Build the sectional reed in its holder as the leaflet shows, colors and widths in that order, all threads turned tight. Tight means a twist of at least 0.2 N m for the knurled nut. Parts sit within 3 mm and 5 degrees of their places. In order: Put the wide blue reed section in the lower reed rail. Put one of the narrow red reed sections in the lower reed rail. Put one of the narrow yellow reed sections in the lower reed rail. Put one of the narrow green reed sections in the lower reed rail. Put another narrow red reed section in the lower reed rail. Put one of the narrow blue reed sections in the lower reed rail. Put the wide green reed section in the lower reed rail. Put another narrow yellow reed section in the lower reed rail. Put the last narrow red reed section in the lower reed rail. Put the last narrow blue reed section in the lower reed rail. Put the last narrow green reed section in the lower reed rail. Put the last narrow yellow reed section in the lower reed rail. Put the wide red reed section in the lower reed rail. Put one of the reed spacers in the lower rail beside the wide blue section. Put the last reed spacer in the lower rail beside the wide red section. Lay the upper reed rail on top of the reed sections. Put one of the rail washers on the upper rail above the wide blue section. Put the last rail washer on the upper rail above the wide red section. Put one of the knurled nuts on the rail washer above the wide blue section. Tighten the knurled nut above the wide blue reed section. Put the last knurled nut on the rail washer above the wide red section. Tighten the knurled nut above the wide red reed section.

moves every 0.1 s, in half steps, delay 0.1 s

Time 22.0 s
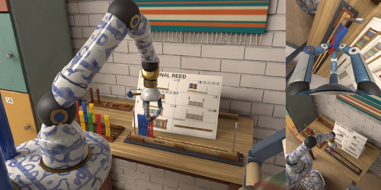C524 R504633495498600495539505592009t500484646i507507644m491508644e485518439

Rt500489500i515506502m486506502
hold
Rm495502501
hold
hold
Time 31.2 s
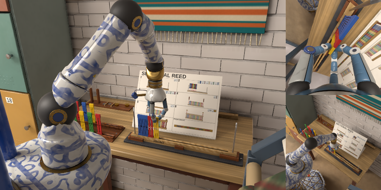C524 R509633493500600495539505592011t500484646i508509644m491509643e487519437

Rm486505503
Rt500494501i509504502
hold
Ri502500500m498501500
Ri502500500
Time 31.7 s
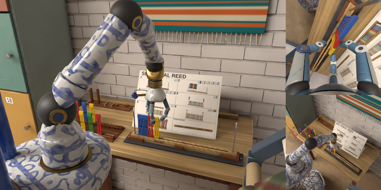C524 R509633493500600495539504592040t500471647i524515647m476514646e487519437

Rm499500500
hold
hold
R500492500
R500478500
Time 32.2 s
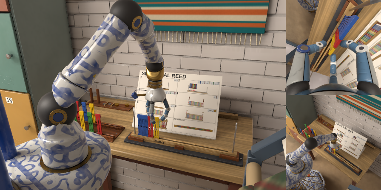C524 R509633493500600495539505592042t500471647i525515647m475514646e487519437

R498458501
R490436502
R469428510
R440436518
R418458526
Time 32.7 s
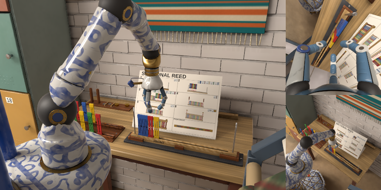C524 R505618494501600496539504592042t500471647i525515647m475514646e480512434

R404482530e464482512
R398496531500500500500e471490518
R398502531
R400506530
R400510530501500502500
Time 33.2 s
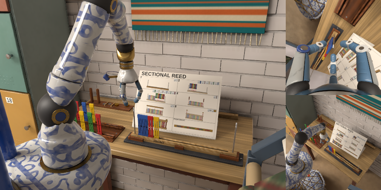C524 R477615503501600495539504592042t500471647i525515647m475514646e469507437

R399514528
R400520528503500503500
R401526529505500502500
R403528529505500502500
R404530526505500502500
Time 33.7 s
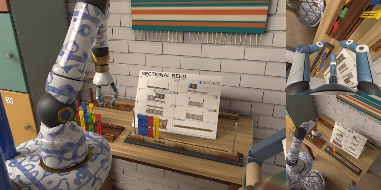C524 R449620511500600498539502592042t500471647i525515647m475514646e462508447

R410528523505500502500e482518543
R431526518503500503500
R465526509
R486520504
hold
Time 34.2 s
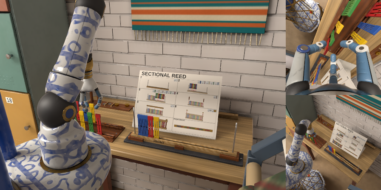C524 R431628516499600500539500592042t500471647i525515647m475514646e458513458

hold
R502500499
hold
R500504500t500505500i496498500m504498500
R499510498
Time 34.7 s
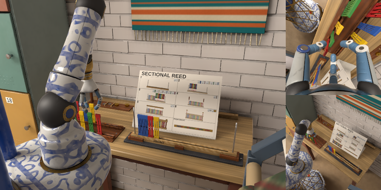C524 R431629516499600500539500592042t500471647i525515647m475514646e458513459

R499518498501498502500t500505500i496498500m504498500
R501526497t500505500i496497500m504498500
R501528497t500505500i496497500m504498500
R499522498t500505500i496497500m504498500
R500512500t500505500i495498500m504498500
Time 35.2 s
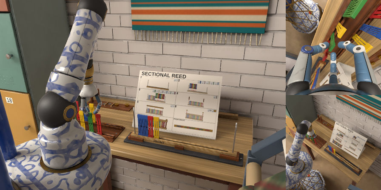C524 R431635515498600500538500592027t500480647i519511647m481511646e458516462

R500504500t500505500i495498500m504498500
Rt500505500i495498500m504497500
Rt500505500i495497500m504497500
Rt500505500i496497500m504497500
Rt500501499i499499499m501499499
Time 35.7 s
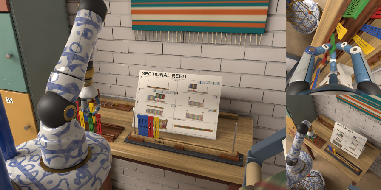C524 R431636515498600500538500592014t500486647i513508647m486508647e458516463

Rt500508495i490494494m509494494
Rt500515491i482489488m518489488
Rt500520488i478486484m522487484
Ri484487487m517487488
Rt500519489i487487489m513488490
hold
Ri488486490m512487491
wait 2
R500486500i488485490m512486490
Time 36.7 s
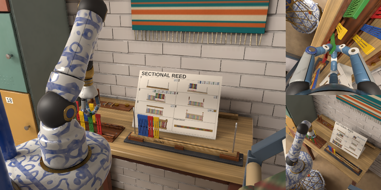C524 R431636515498600500538500592004t500488646i506507644m493507644e458516463

R501466502
R507440501i489484489m511485490
R520418500
R543414498500500500500
R567422498i490485490
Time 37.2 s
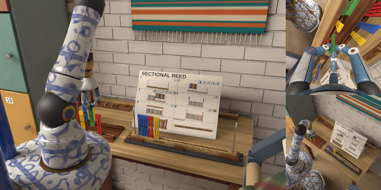C524 R433624516498600501538500592004t500488646i506506644m493506644e458511455

R588442500
R600460498i491484490m510486491
R607470498e534502474
R608474497
R608474491
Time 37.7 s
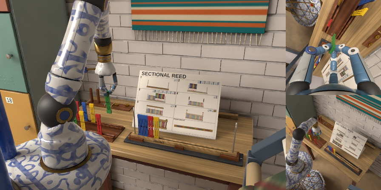C524 R457608515498600501538500592004t500488646i506506644m493506644e463507443

R605474485t500520488i492484491m509485492
R603474475
R601474467497500499500
R596474459
R592474452497502499500t500521487i493484491m507485491e519500469
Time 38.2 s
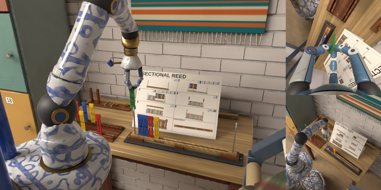C524 R486601510498600500538500592004t500487646i506505644m493505644e470507436

R590474442496502500500e518500468
R586482439496500500500e517502470
R579508442495500498500t500522487i494484492m507486492
R571538448
R548572465i495484493m506485493
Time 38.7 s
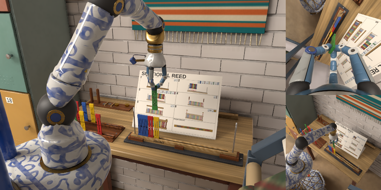C524 R511597494498600497539503592004t500487646i506505644m493505644e476508428

R522596481
R506600495
R500592500
R498570501
R498542501e519518507
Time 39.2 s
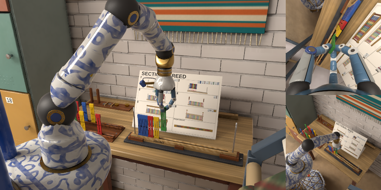C524 R518621489498600496539504592004t500487646i506505644m493505644e486516431

R498518501
R498504501500500500500
hold
hold
R497504503498500501500
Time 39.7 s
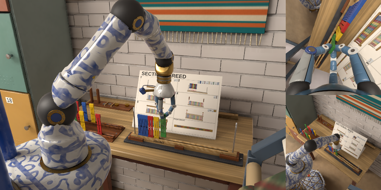C524 R518627489498600496539504592004t500487646i506505644m493505644e488518432

R494510507497500503500t500523486m505485493
R494516507
R495518504499500503500
R496516502
R496514502
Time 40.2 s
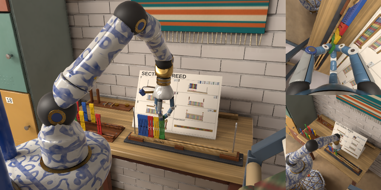C524 R516630490496600495539507592004t500487646i506505644m493505644e490521434

R496514502
R498512501
hold
hold
Rt500518490i494492495m506493495
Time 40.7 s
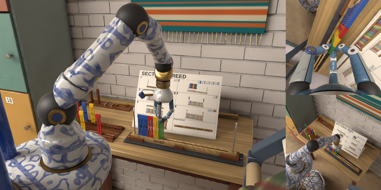C524 R516633491496600495539507592004t500487646i506505644m493505644e491522435

Rt500506497i499496499m501496499
Rt500499500i501500500m499500500
Rt500498500m499500500
Rt500499500i502500500m498500500
Rt500499499i503501500m497501500
Rt500495500i508504501m493503501
Rt500488500i516508502m485507502
Rt500487500i516508502m486507502
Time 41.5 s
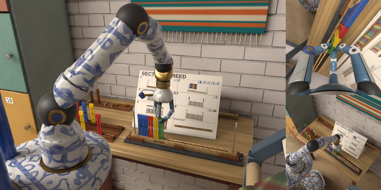C524 R516633491496600495539507592012t500483646i509507644m489507644e491522435

Rt500492500
Ri505502501m495503501
hold
Ri501500500
hold
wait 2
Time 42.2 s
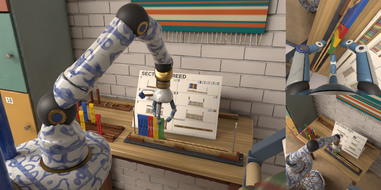C524 R516633491496600495539507592042t500471647i525515646m475514646e491522435

R500498500
R500488500
R497474499
R487456495
R472446491
R442462483
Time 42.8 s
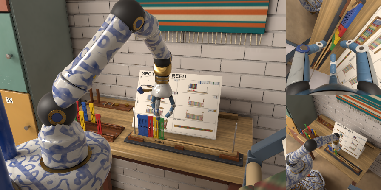C524 R514626490496600495539506592042t500471647i525515646m475514646e488519433

R417486476
R403498480
R401504490
R402504507500500500500e466482507
R402504522502500499500
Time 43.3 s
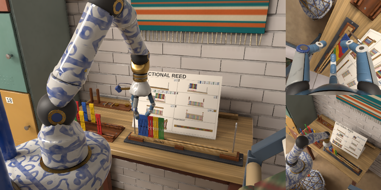C524 R490623486497600495539506592042t500471647i525515646m475514646e474508430

R406506536503500501500
R411506547503500501500
R415506550503500501500
R413506550504500500500
R413504550504500500500
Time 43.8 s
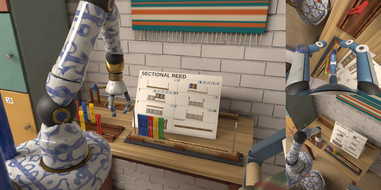C524 R465625497498600497539504592042t500471647i525515646m475514646e467507438

R416504551504500500500
R420506547504500500500
R429506541
R455512527
R481518511503500501500e504512518
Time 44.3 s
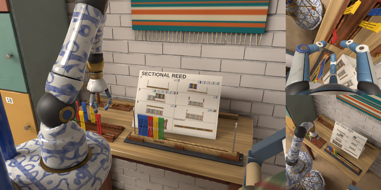C524 R443627510499600500539501592042t500471647i525515646m475514646e461509451

R496512502
hold
hold
hold
hold
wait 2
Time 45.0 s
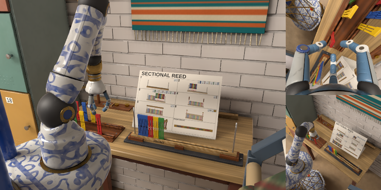C524 R442629511498600501539500592042t500471647i525515646m475514646e461511453

R502498499
hold
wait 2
R499506503t500505500i496498500m504498500
R499516503499500498500
R501524502t500505500i496498500m504498500
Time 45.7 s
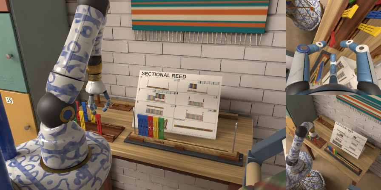C524 R442629511498600501539500592041t500472647i525514646m476514647e462511453

R498528501t500505500i496498500m504498500
R500524500t500505500i496498500m504498500
R500518500t500505500i496498500m504498500
Rt500505500i496497500m504498500
Rt500505500i496497500m504497500
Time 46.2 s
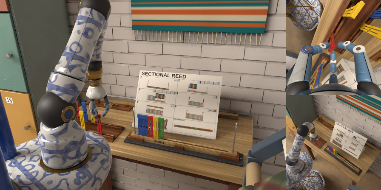C524 R442636511499600500539500592026t500480647i519511646m482511647e462514458

Rt500505500i496497500m504497500
Rt500505500i496498500m504497500
R500500500t500505500i496498500m505498500
Rt500500499i496498500m501500500
Rt500504498i495496497m506496497
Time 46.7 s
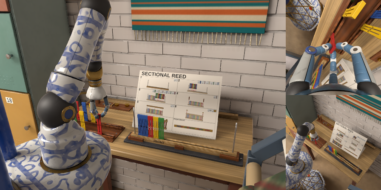C524 R442636511499600500539500592014t500487647i514508647m486508647e462514458

Rt500512494i486491491m514490491
Rt500519490i480488486m521486485
Rt500520488i481487486m519487485
Rt500520488i486487489m515486488
Ri487487490
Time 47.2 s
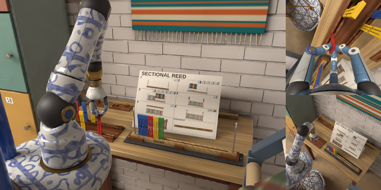C524 R442636511499600500539500592004t500488646i506507644m494507644e462514458

Rt500519490i488486490
Rm514485489
R500498500
R500486500t500519489i488486490m513485489
R505474496
R521466479t500520488i489485490m512484488
R540462462t500519489i484488487m517488486
R558468445
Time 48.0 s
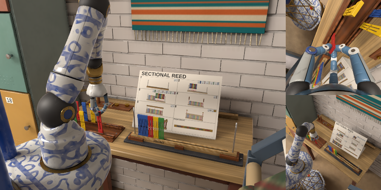C524 R444631509499600501539500592004t500488646i506506644m493506644e462511453

R570474436
R575478433
R574480431e502478436
R574478431
R574478431
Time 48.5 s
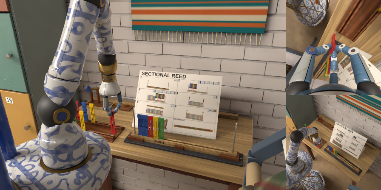C524 R463624492499600501539499592003t500488646i506506644m494506644e462503434

R572478432
R576478435
R580480439
R585480450
R592482476498500501500
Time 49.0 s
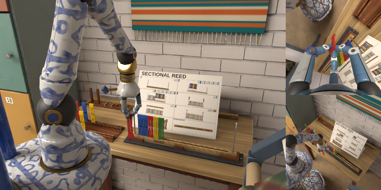C524 R484618474499600501539500592003t500488646i506506644m494506644e457499421

R597486502496500500500
R596492529496500500500e582534507
R590498549496500500500
R586504560
R579514563497500497500
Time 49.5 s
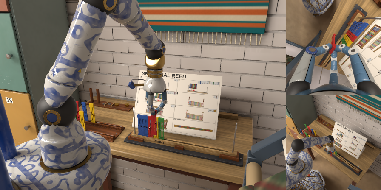C524 R510615476497600498539503592003t500488646i506506644m494506644e474506421

R560538550497500497500
R537558534
R517554519
R505536506
R499518503
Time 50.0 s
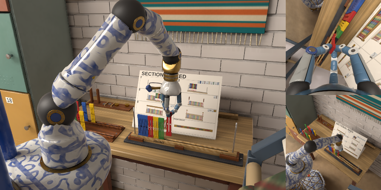C524 R524625487497600496539505592003t500488646i506506644m494506644e490519430

hold
Rt500519489m516487487
hold
hold
R500500500
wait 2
R498500501
hold
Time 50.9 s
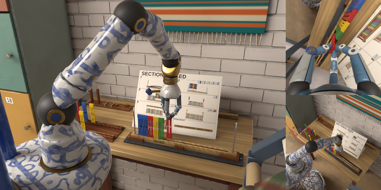C524 R524627487498600496539504592003t500488646i506506644m494506644e490519431

hold
hold
R496504502498502501500
R493510503
R493514503
R495516502501500502500
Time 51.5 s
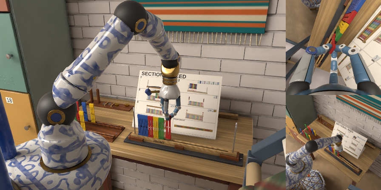C524 R523628488498600496539505592003t500488646i506506644m494506644e490520432

R495514502i485487487m515486487
R496514502
R496514500i484488488m517488487
R497510499
R500506500
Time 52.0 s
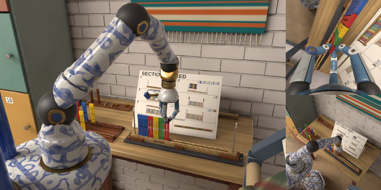C524 R522632488497600496539505592003t500488646i506506643m494506644e492522433

hold
R500502500
hold
Rt500515492i488491491m513490490
Rt500505497i496497497m505497497
Rt500499500i501500500m499500500
Rt500499500i501501500m499501500
Rt500498500i501501500m498501500
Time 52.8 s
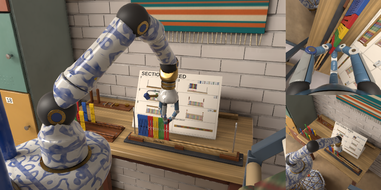C524 R521633488497600496539505592006t500486647i507507644m493507644e492522433

Rt500498500i502501500m498501500
Rt500494499i505502500m495502500
Rt500489500i512505502m488505502
Rt500488500i515506502m485506502
Ri512505502
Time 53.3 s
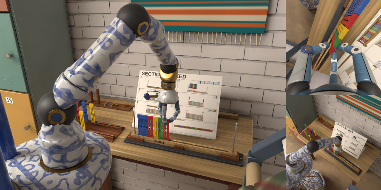C524 R521633488497600496539505592023t500477646i514511645m485511645e492522433

Ri508503501m492503501
hold
Rt500499500
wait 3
R500498500
R500486500e499498492
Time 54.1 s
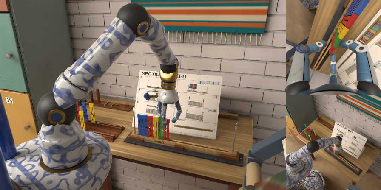C524 R521633488497600496539505592042t500471646i525515646m475515647e492522433

R500470500e492490488
R495446502e482478489
R483428510e469468490
R458432523e462468499
R433446537e461472511
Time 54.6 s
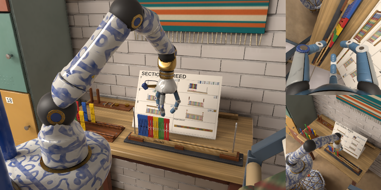C524 R519620490497600496539504592042t500471646i525515646m475515647e488517431

R417470549e463480521
R409490552e471490528
R409500552
R409504552500500500500
R408508553
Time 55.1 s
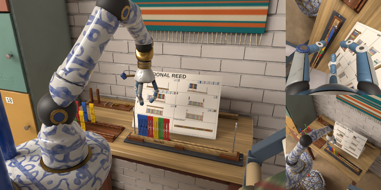C524 R495615503497600496539505592042t500471646i525515646m475515647e478512437

R407510551
R407510551503500501500
R407512551
R407514551502500499500e483514545
R407514551502498499500
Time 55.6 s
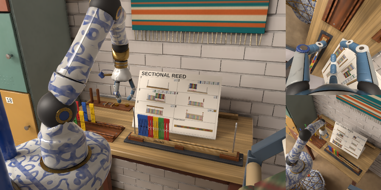C524 R469618518498600496540504592042t500471646i525515646m475515647e471513449

R409514550504498500500
R409514550
R407514551
R407514551502500499500
R409514550504500498500
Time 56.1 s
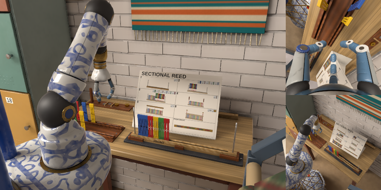C524 R443622532498600498539503592042t500471646i525515646m475515647e463519463

R409514550
R414514548e463534545
R424514541504500500500e465534540
R451516527
R476518511
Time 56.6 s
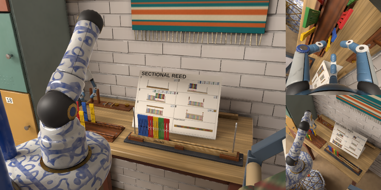C524 R420626545499600500539501592042t500471646i525515646m475515647e452528477

R493512503
hold
hold
hold
hold
R499506498t500502500i499499500m502498500
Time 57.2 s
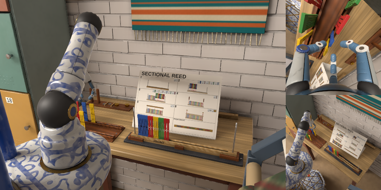C524 R418628546499600501539500592042t500471646i525515646m475515647e450530479

R499516498500498500500t500505500i497498500m504497500
R499524498
R499528498t500505500i497498500m505498500
R499526498t500505500i497498500m505498500
R499518498t500505500i497498500m504498500
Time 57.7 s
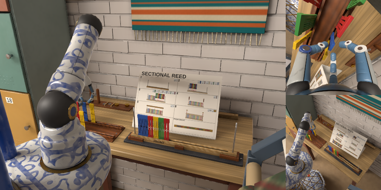C524 R418634545499600500538500592032t500477646i522513646m480512647e450532480

R500508500t500505500i497498500m504497500
R500502500t500505500i496498500m504497500
Rt500505500m504497500
Rt500505500i496498500m505497500
Rt500505500i496498500m505497500
